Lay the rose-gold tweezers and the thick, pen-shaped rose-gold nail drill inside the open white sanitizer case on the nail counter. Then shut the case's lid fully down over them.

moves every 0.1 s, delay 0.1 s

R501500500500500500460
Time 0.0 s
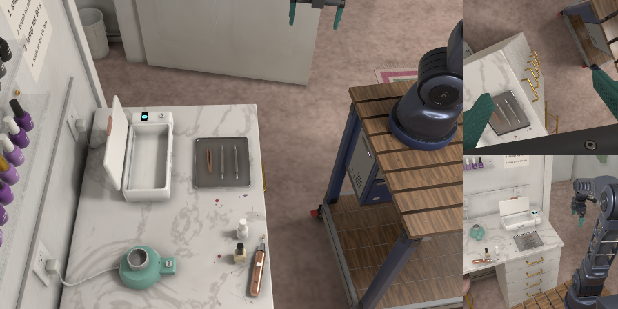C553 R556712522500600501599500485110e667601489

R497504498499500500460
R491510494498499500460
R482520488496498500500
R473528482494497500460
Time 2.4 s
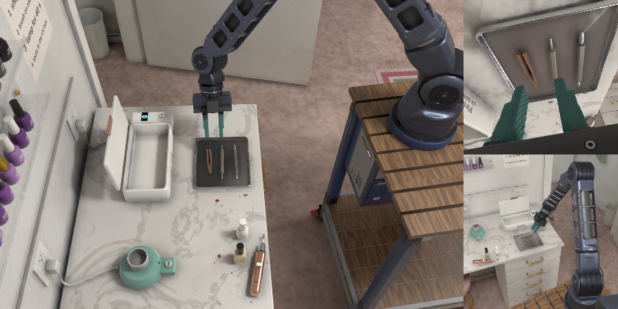C553 R485781478504585448600499507031e563631513

R491509494498500500500
R496504497499500500500
hold
hold
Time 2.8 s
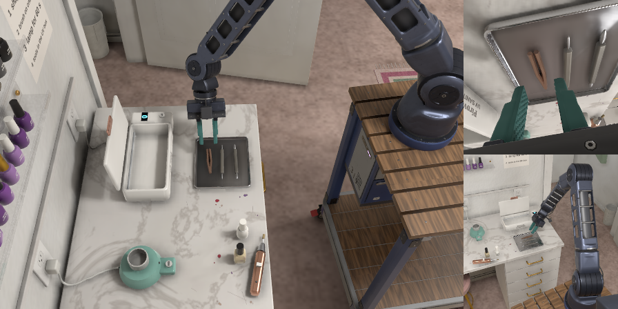C553 R482785476504584446600500507031e558636515

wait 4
R502500500
hold
hold
hold
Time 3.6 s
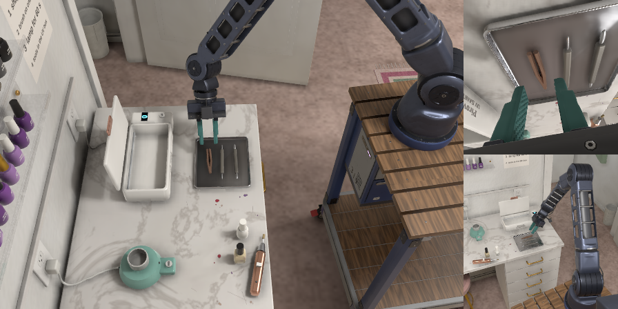C553 R482785476504584446600500507031e558636515

R501506496
R501512491
R501518486
R502519484
R502518485
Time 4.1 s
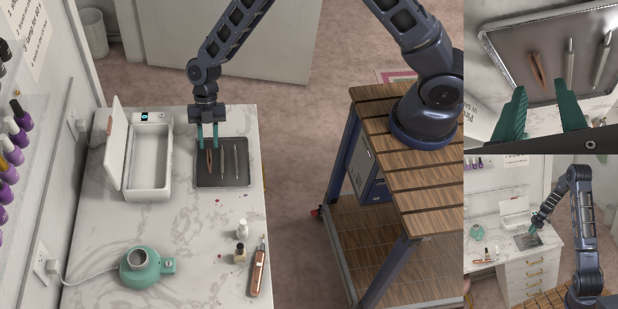C553 R482788474504584446600500507031e556638515

R502515488
R501512491
R501509493
R501506495
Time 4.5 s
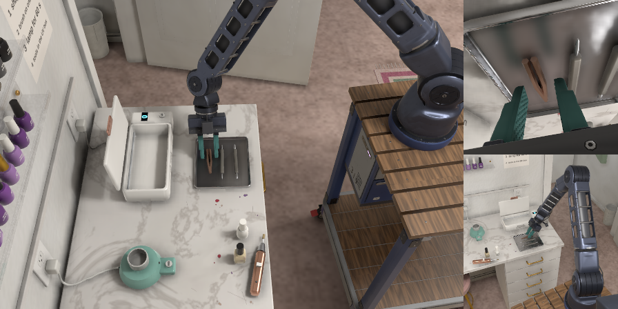C553 R482794469504584446600500507031e552642514

hold
hold
R501500500500500500480
hold
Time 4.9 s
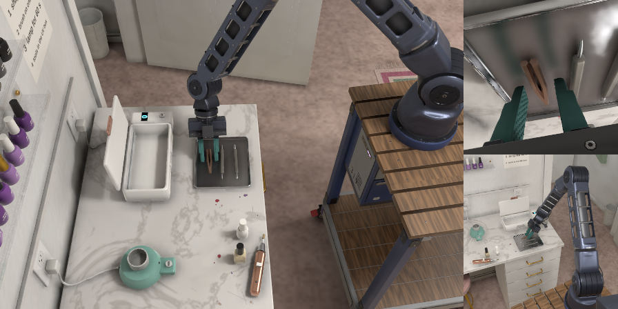C553 R482795468504584446600500507031e551643514

hold
hold
hold
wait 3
R499492500
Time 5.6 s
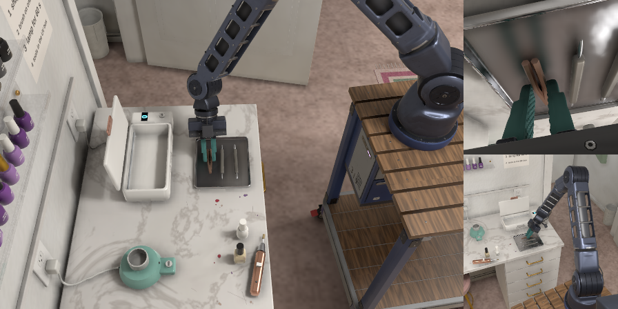C553 R482795468504584446600500507015e551643514

R496482501
R492467502
R487458503e516483489
R476456506500501501500e511487489
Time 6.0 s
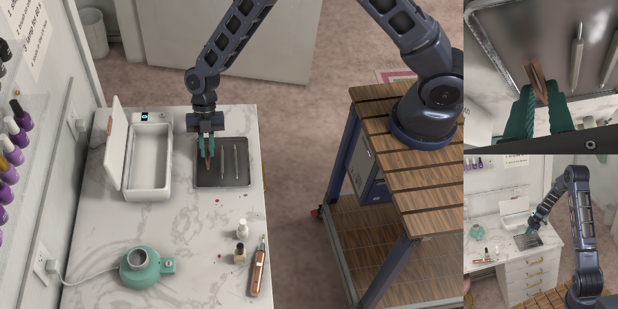C553 R479786468504584446600500507015e556638512

R464462508
R453475511500502500500
R446487512500502500500
R444496512500503500500
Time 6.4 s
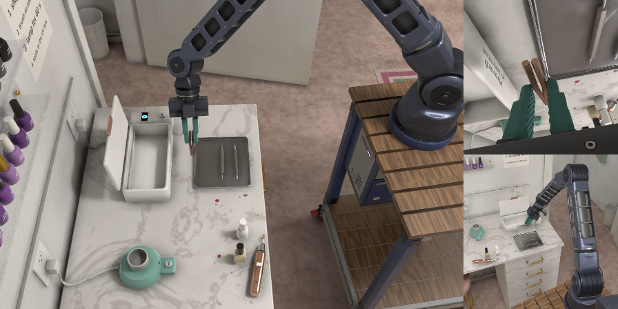C553 R467776471503584446600500506015e556637510

R446499512
R453502510500503500500
R462504509
R475506505
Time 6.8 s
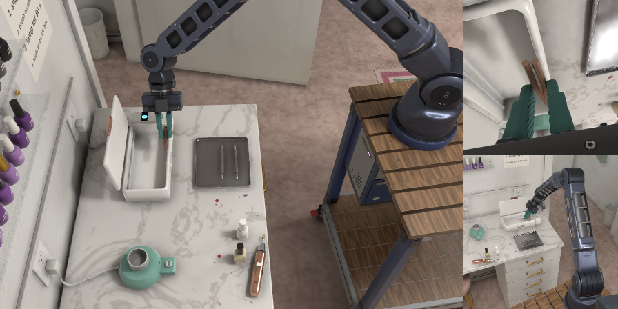C553 R448776476502584446600499503015e547646510

R485507503
R494506501
Re496505497
R501500500500500501500
